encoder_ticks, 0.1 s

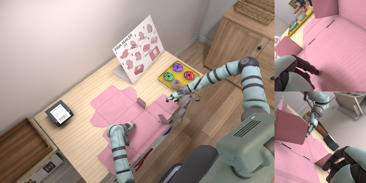R joints 77 78 -112 103 34 24 28, 459 -244 56, 20 33 -92, 48 79 38, 29, tips 13 11 91, 13 68 91, 5 37 62. L joints 46 21 -29 72 91 -87 -25, 523 62 11, 0 -1 -100, -17 99 -1, 59, tips 12 11 102, 13 -86 104, 6 -36 63. Torso joints 272. Base. Camera 179 330 1131, 39 -38 -84, -72 -69 -2
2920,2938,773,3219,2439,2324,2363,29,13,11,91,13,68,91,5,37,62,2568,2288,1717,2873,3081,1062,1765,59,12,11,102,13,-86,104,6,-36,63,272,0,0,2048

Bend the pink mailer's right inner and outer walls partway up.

2840,2965,784,3201,2406,2408,2294,29,13,11,91,13,67,91,5,37,62,2565,2282,1715,2856,3072,1069,1751,45,12,5,104,15,-74,107,6,-36,63,271,0,0,2048
